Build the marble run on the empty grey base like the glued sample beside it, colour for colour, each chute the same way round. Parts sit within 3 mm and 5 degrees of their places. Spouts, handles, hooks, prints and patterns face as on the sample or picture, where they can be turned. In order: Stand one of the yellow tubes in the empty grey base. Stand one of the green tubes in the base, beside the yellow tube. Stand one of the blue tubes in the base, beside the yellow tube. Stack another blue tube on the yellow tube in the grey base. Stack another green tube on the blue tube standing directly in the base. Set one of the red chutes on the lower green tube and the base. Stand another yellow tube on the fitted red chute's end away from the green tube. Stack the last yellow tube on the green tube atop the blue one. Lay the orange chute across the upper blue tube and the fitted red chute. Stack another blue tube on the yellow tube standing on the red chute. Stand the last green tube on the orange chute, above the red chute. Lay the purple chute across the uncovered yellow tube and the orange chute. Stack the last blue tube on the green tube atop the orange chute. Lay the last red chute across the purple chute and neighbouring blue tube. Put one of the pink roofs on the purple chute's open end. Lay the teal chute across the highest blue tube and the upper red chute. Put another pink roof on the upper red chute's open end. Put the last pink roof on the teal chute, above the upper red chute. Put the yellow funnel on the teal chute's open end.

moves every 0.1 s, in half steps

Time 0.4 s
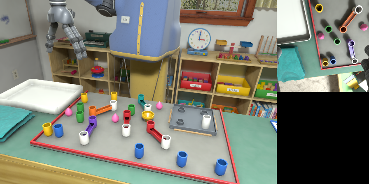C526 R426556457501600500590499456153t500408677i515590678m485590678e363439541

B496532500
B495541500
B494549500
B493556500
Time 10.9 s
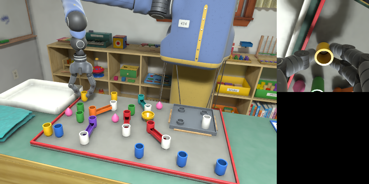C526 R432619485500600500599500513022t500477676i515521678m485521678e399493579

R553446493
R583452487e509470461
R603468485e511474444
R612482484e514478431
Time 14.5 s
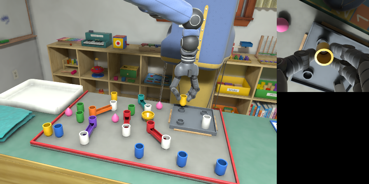C526 R559611465502600500599498512022t500477676i515521678m485521678e461479476

R500504500502500501500
R500512500504500501500
R500516500
R500518500
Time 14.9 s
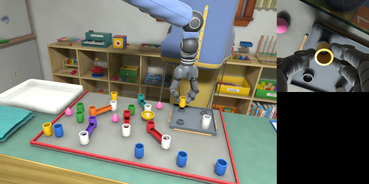C526 R558614465502600502599498512022t500477676i515521678m485521678e461481475

R502516501
R504514501
R504514501499500502500
R502516501
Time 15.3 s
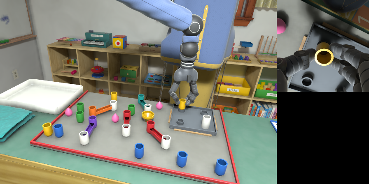C526 R559617465501600502599499512022t500477676i515521678m485521678e462484474

R502520501
R501520503
R501516503
hold
hold
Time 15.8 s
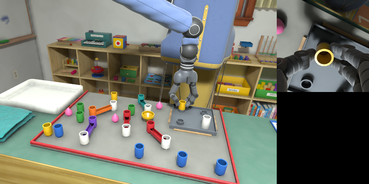C526 R559619465501600501599499512021t500477676i515521678m485521677e462486473

R502504501t500513496i500490497m500490497
R502498501t500499500i500499500m500499500
R502498501t500498500i500501500m500501500
Rt500498500i500502500m500502500
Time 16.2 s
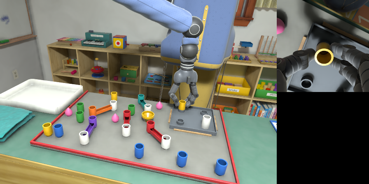C526 R559619465501600502599499512025t500475676i515522678m485523678e462486474

Rt500497500i500503500m500503500
Rt500492500i500509500m500508500
Rt500490500i500512500m500511500
R503486503t500493500i500508500m500508500
R501468503e494472511
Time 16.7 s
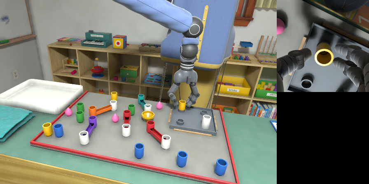C526 R558619465501600502599499512043t500467676i515532678m485531678e462486474

R494442500e483452524
R480422497e469440540
R449432493
R417464490500502500500
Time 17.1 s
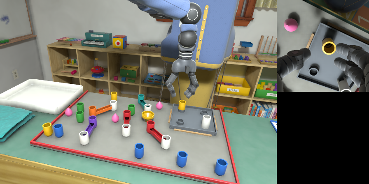C526 R553605465501600501599499512046t500465676i515534678m485534678e456474481

R395490487
R389502485499504502500e414504576
R391504485e426504574
R393502486499504502500e429504577
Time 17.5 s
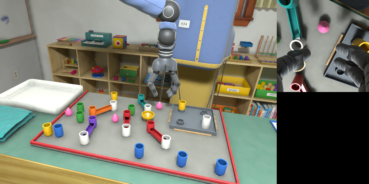C526 R530604462501600501599499510046t500465676i515534678m485534678e438475497

R393502486499504502500e430508579
R390502487e437510578
R393508486499502504500e443514571
R399514486e450518563
